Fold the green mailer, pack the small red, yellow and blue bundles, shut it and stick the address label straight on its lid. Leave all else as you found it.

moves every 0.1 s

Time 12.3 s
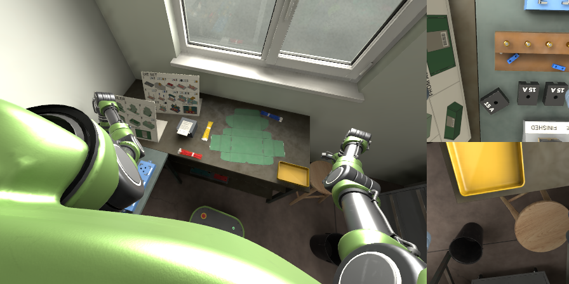C561 R651708325500600500535500594126t500425646i512574647m488574647e602622281 L361697372500600500465500406126t500575645i512426647m488426647e416634317 E520561

R500499498 L500499499
Rt500498499i500503499m500503499
Rt500490495i500510495m500510495
Rt500480488i500520488m500520488
Rt500476483i500524484m500524484
Rt500481486i500520486m500520486
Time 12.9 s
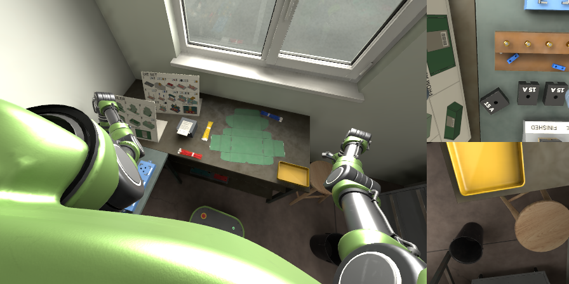C561 R651708324500600500535500594126t500404633i512594635m488594635e602622281 L361697373500600500465500406126t500575645i512426647m488426647e415634317 E520561

Rt500489491
hold
hold
R498500500501499501500t500501500i500499500m500499500 L503501499502501500500t500499500i500501500m500501500
R493503509506494504500t500510507i500490506m500490506 L517509505510503499500t500491500i500509500m500509500
R487506519512488507500t500513509i500487508m500487508 L534517511519506498500t500488500i500512500m500512500
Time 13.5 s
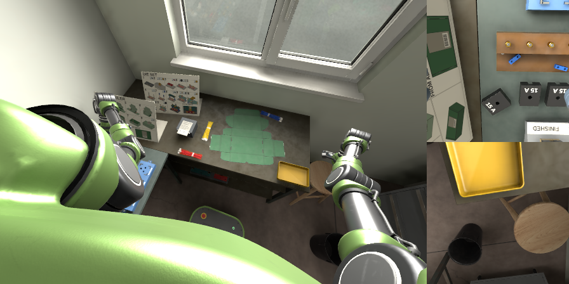C561 R650708325499600502533499594126t500400629i512598631m488598631e602622281 L363698373500600503464503407126t500573646i512429647m488429647e417635316 E520561

R480506525517484508500t500513509i500487508m500487508 L551519514521506497500t500489500i500511500m500511500
R476504525520482507500t500511508i500488508m500488508 L562516514519505497500t500489500i500511500m500511500
R471501523521482506500t500512508i500488508m500488508 L568513511514502497500t500489500i500511500m500511500
R469498522521482505500t500512507i500489507m500489507 L570512508510501498500t500489500i500511500m500511500
R467496522521483505500t500512506i500489506m500489506 L570513504507500498500t500489500i500511500m500511500
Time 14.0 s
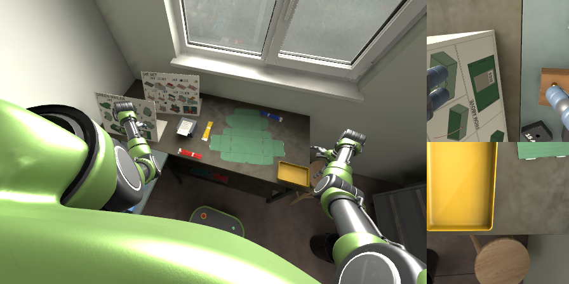C561 R639710337485595527510474596126t500419642i512580643m488580643e594632276 L388706380505596528459527413090t500554646i512447647m488447647e432647302 E520561

R467495521522483504500t500511504i500489504m500489504 L570515500505499498500t500489500i500511500m500511500
R467495521522483504500t500510502i500489502m500489502 L569519496504499499500t500489500i500511500m500511500
R467496521522483504500t500513501i500488501m500488501 L568523492503498499500t500489500i500511500m500511500
R467497521522482504500t500511500i500488500m500488500 L565528489t500493499i500505499m500505499
R467498521522482504500t500510500i500489500m500489500 L562533487500498499500t500498500i500502500m500502500
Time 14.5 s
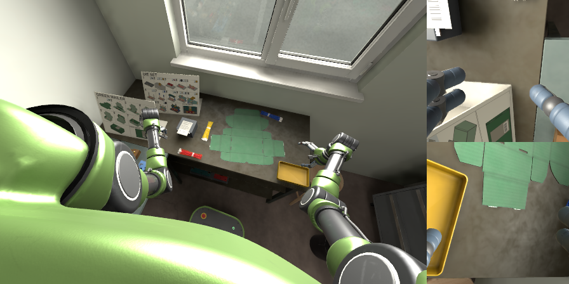C561 R625708348470581550489445583108t500438646i512562647m488562647e585640268 L418715378505594533461532414059t500539646i512462647m488462647e443652291 E520561

R467499521522482504500t500509499i500490499m500490499 L560536486498498499500t500494499i500505499m500505499
R467499522522482504500t500506501i500496501m500496501 L558538485496497499500t500485497i500512498m500512498
R466500523522482503500t500500499i500498500m500498500 L558539484492496499500t500496500i500503500m500503500
R466500524522483503500t500503500i500497500m500497500 L558537483487495499500t500504501i500498501m500498501
R467499524522483503500t500514500i500488500m500488500 L560529482480494501500
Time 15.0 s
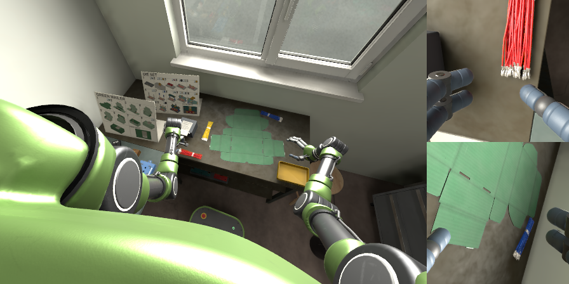C561 R610707359450561562473421555091t500445646i512553647m488553647e581643266 L444731372504597525466525409047t500532645i512467646m488467646e449653290 E520561

R469498523521484503500t500503500i500499500m500499500 L558521481475493502500
R478498516515489501500t500498500 L541510486480495502500
Rt500494499
R497498501503498500500 L505500496496499500500
hold
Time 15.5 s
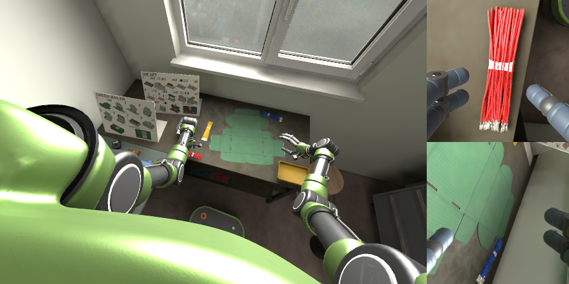C561 R601707365440547564468412534087t500448646i512552647m488552647e580643266 L459737366500600502471502404054t500536646i512465647m488465647e453649301 E520561

hold
hold
L500499500
L500500500t500497500i500503500m500503500
L500506501t500494499i500505499m500505499
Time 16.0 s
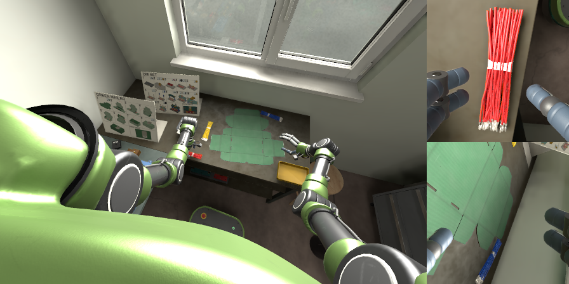C561 R601707365439547564468412534088t500447645i512552647m488552647e580643267 L459737366500600501472502404054t500536646i512465647m488465647e454649302 E520561

L500513502t500497500i500503500m500503500
L499518502t500493499i500505499m500505499
L499518502t500501500i500499500m500499500
L499512502i500499500m500499500
hold
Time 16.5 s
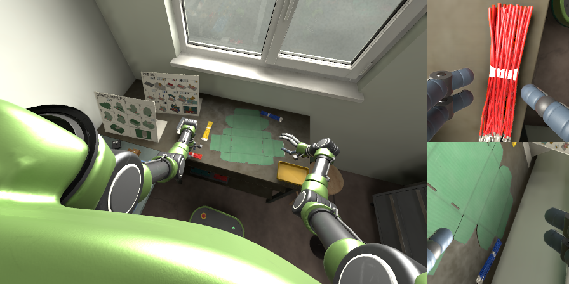C561 R601707365439547564468412534088t500447645i512552647m488552647e580643267 L459743367500600501472501404046t500532645i512469646m488469646e454646308 E520561

L500501500
hold
hold
hold
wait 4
L499500498
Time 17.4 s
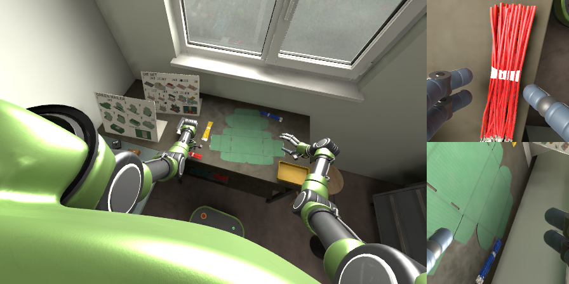C561 R601707365439547564468412534088t500447645i512552647m488552647e580643267 L459744368500600502472502404048t500533645i512468646m488468646e454646308 E520561

L499502498500499500500
L499504498
L500505499
L500505499
L500506499
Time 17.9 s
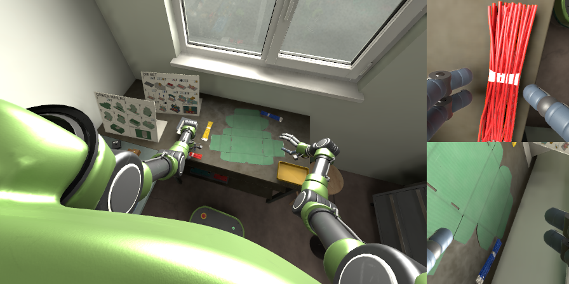C561 R601707365439547564468412534088t500447645i512552647m488552647e580643267 L459746367500600501472501404048t500533645i512468646m488468646e454646309 E520561

L500506500
L500506499
L500505499
L500499499
Lt500500501
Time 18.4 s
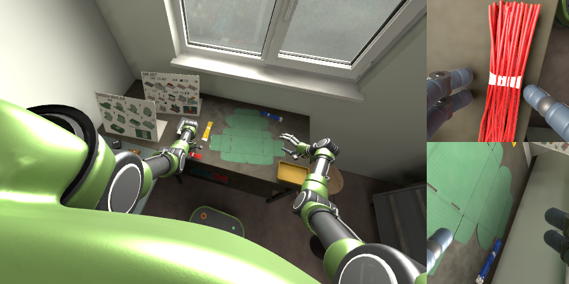C561 R601707365439547564468412534088t500447645i512552647m488552647e580643267 L459747368500600501472501404048t500533645i512468646m488468646e455644312 E520561

hold
hold
hold
hold
L499499499t500495500i500505500m500505500
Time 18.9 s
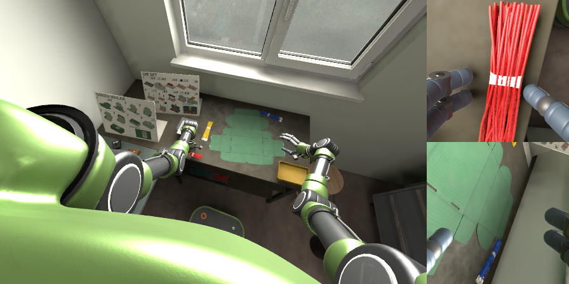C561 R601707365439547564468412534088t500447645i512552647m488552647e580643267 L459747368500600501472501404048t500533646i512468646m488468646e455645311 E520561

Lt500488500i500512500m500512500
L499499499t500487499
L499499499t500494500i500511500m500511500
L495499500t500496499i500502500m500502500
L490499502501500500500t500494498i500503499m500503499
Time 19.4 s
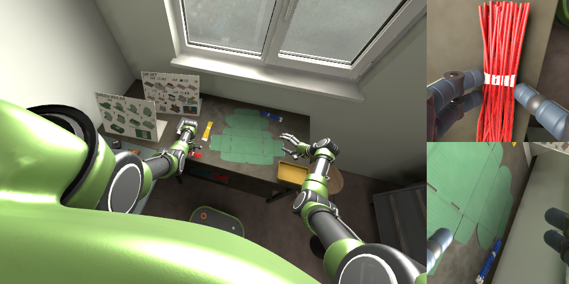C561 R601707365439547564468412534088t500447645i512552647m488552647e580643267 L459747368500600501472501404027t500524646i512480647m488479647e454645311 E520561

L482499504t500490497i500504498m500504498
L474499507502500500500m500505498
L470499509i500506498m500507498
L468499509
L468498509501500499500
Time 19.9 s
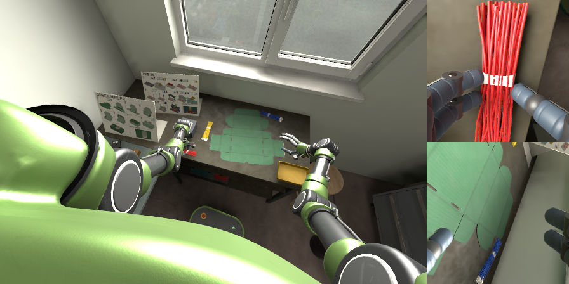C561 R601707365439547564468412534088t500447645i512552647m488552647e580643267 L447747371501600503472503404025t500521645i512479646m488479646e451644313 E520561

L468498509502500499500
L468499509
L470498509
L479498506
L489499502
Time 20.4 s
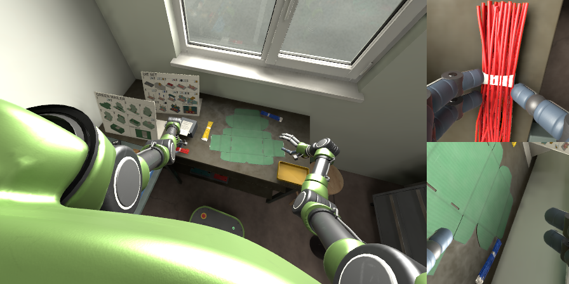C561 R601707365439547564468412534088t500447645i512552647m488552647e580643267 L436747375502600505472505404025t500521645i512479646m488479646e445640319 E520561

hold
hold
L500498499501500500500
hold
hold
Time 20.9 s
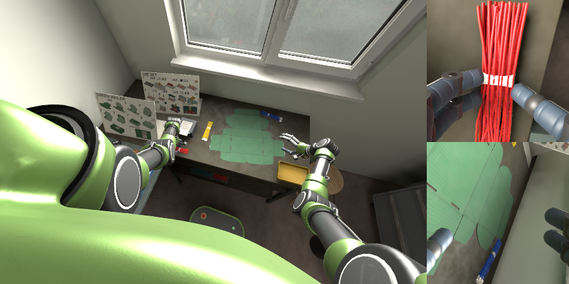C561 R601707365439547564468412534088t500447645i512552647m488552647e580643267 L435747376502600505472506404025t500521645i512479646m488479646e445640319 E520561

L500499498
hold
Lt500496499i500503499m500504499
Lt500501500i500501500m500501500
Lt500502500i500498500m500498500
Lt500503500i500497500m500497500
Lt500503500i500496500m500496500
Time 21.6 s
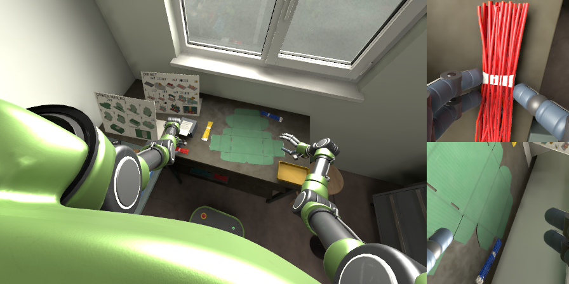C561 R601707365439547564468412534088t500447645i512552647m488552647e580643267 L435747375502600505472506404029t500523645i512477646m488477647e445641318 E520561

Lt500508500i500492500m500492500
Lt500511500i500489500m500490500
Lt500512500
Lt500510500m500495500
Lt500507500
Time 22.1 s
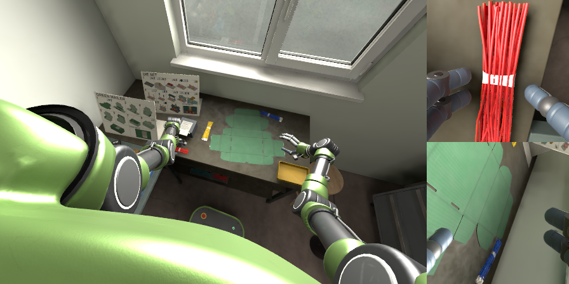C561 R601707365439547564468412534088t500447645i512552647m488552647e580643267 L435747375502600505472506404052t500536645i512466646m488467647e445641318 E520561

hold
hold
L500496499t500501501
L500490499
L501483499t500498500
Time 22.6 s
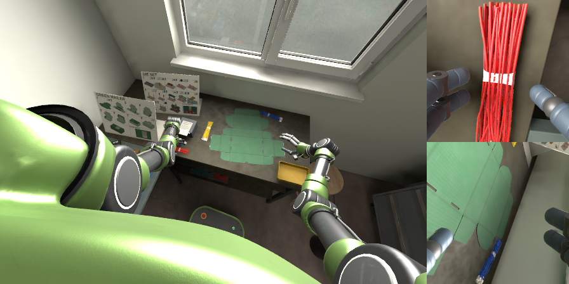C561 R601707365439547564468412534088t500447645i512552647m488552647e580643267 L435745375502600505472506404057t500540646i512465646m488466647e445641317 E520561

L502478498500501500500t500497500
L515479496500506501500t500497500
L536484493501513502500t500498500
L555489490501519503500
L567492488501523504500
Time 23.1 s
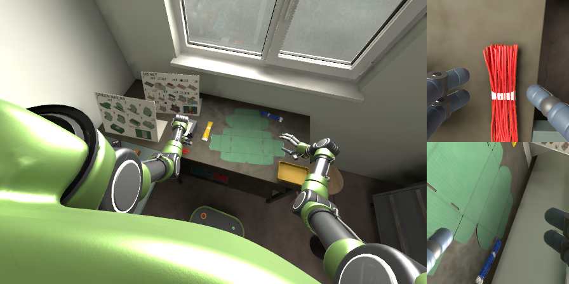C561 R601707365439547564468412534088t500447645i512552647m488552647e580643267 L448738373500600506457505410054t500537646i512465646m488466647e450647307 E520561

L572493488502525504500
L573493487502526504500
L574493487502526503500
L574493487502526503500
L574493487502526503500
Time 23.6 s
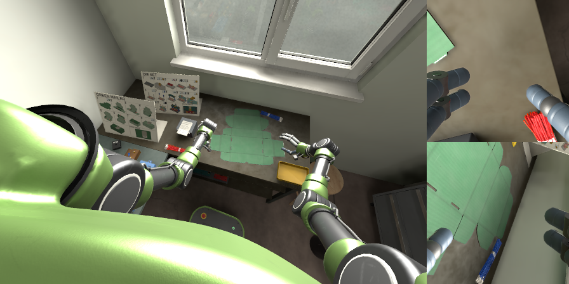C561 R601707365439547564468412534088t500447645i512552647m488552647e580643267 L480735368496599510426504433054t500536646i512465646m488466647e462649300 E520561

L574492487503526503500
L573493487503526503500
L573493487503526502500
L574493487503526502500
L574493486503526502500
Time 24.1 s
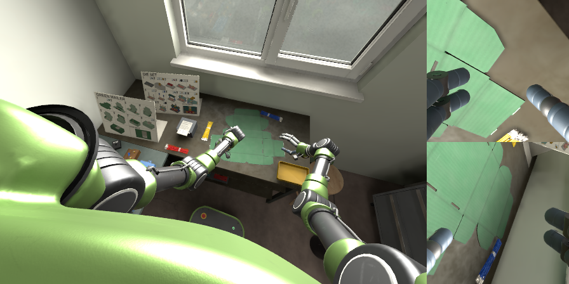C561 R601707365439547564468412534088t500447645i512552647m488552647e580643267 L512733363496599515406502466054t500536646i512465646m488466647e475646300 E520561

L560493489503522502500
L536495493
hold
hold
hold
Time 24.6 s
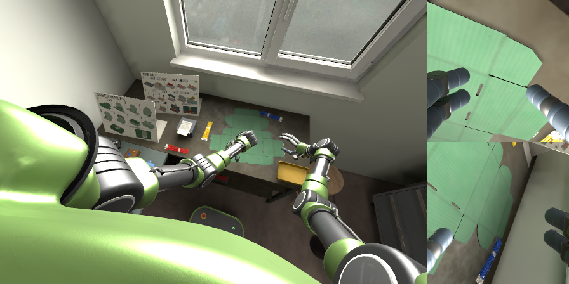C561 R601707365439547564468412534088t500447645i512552647m488552647e580643267 L524731361497598518402501481054t500536646i512465646m488466647e484642300 E520561

hold
hold
hold
Lt500503501i500496501m500496501
Lt500520501i500479501m500479501
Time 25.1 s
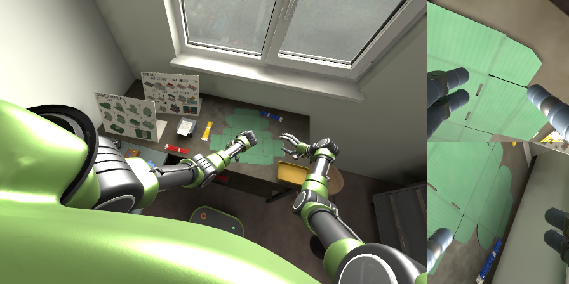C561 R601707365439547564468412534088t500447645i512552647m488552647e580643267 L524731361498598518402501481057t500538646i512463647m488464647e484642300 E520561

Lt500545494i500455495m500455495
Lt500555485i500449488m500446487
Lt500547481i500453482m500455483
Li500473486m500472485
Lt500512491i500485490m500485490
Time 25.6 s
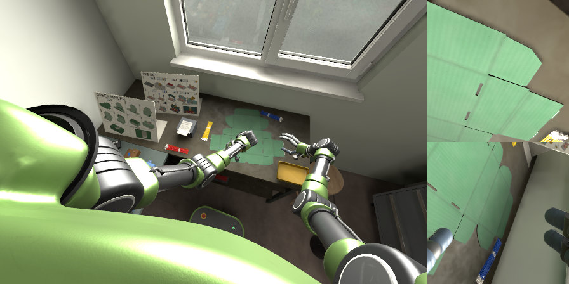C561 R601707365439547564468412534088t500447645i512552647m488552647e580643267 L524731361498598518402501481126t500601629i512402632m488402632e484642300 E520561

hold
hold
B503499502
B512496509
B524492519
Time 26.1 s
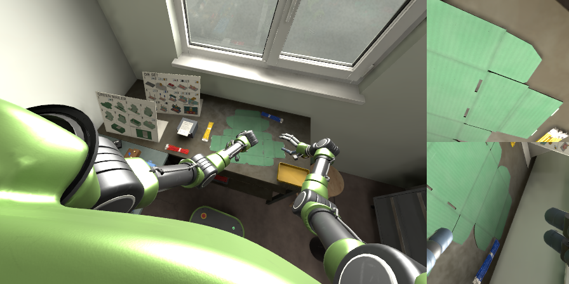C561 R602706366439547564468412534088t500447645i512552647m488552647e581643269 L525731362498598518402501481126t500603627i512398629m488397629e485642302 E520561

B535489527
B541487531
B543486532
B540487530
B532490525
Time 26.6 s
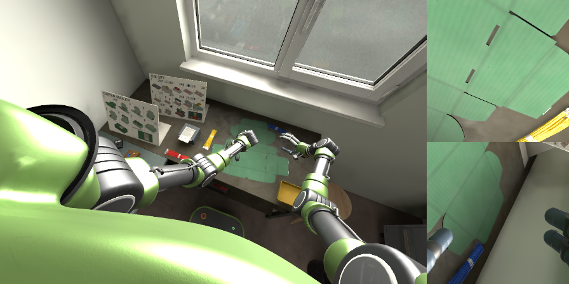C561 R600707364439547564468412534088t500447645i512552647m488552647e578642263 L523732360497598517402501481126t500603627i512398629m488397629e482642297 E520561

B520494517
B508498507
hold
hold
hold
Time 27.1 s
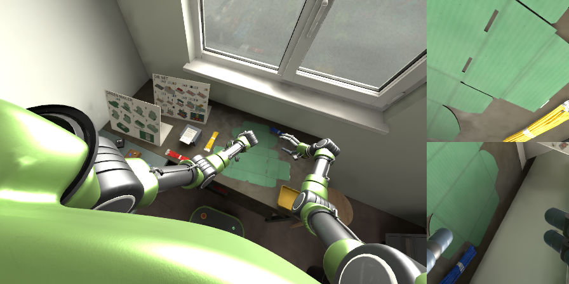C561 R601706365439547564468412534088t500447645i512552647m488552647e580643267 L525731361498598518402501481126t500603627i512398629m488397629e484643301 E520561

hold
hold
hold
hold
hold
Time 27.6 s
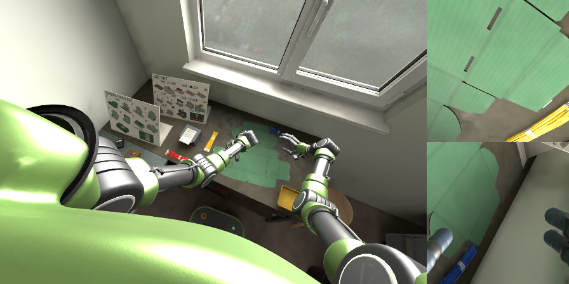C561 R601707365439547564468412534088t500447645i512552647m488552647e580643267 L524731361498598518402501481126t500603627i512398629m488397629e484642300 E520561

hold
hold
hold
hold
R499502499 L499502499
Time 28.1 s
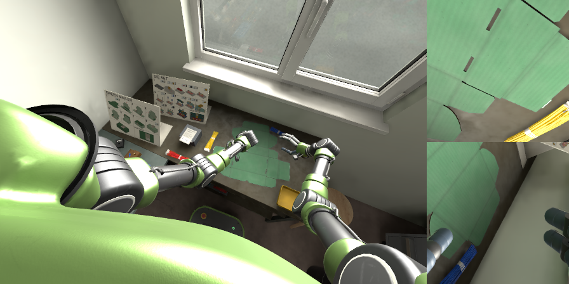C561 R601707365439547564468412534088t500447645i512552647m488552647e580643267 L524731361498598518402501481126t500603627i512398629m488397629e484642300 E520561

R499508499e501508501 L499508499e501508501
R498516498e501517501 L499517498e501517501
R499524499e501523502 L498525499e502523502
R499528500e502524503 L499528500e503523503
R499527500e502524503 L499527500e503524503
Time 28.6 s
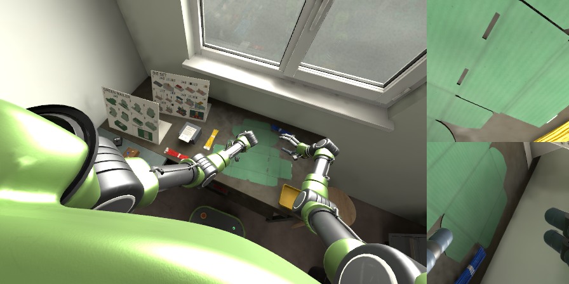C561 R601708365439547564468412534088t500447645i512552647m488552647e580643267 L524732361498598518402501481126t500603627i512398629m488397629e484642301 E520561

R499522500e500525501 L499522500e500526500
R499512499e500518500 L499513499e499519499
hold
hold
hold
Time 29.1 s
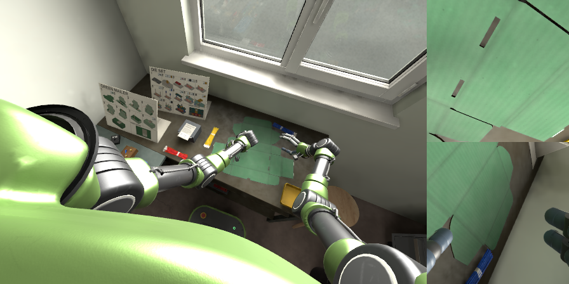C561 R601706365439547564468412534088t500447645i512552647m488552647e580643267 L524731361498598518402501481126t500603627i512398629m488397629e484643300 E520561

hold
hold
E493500
E472501
E445502
E426503
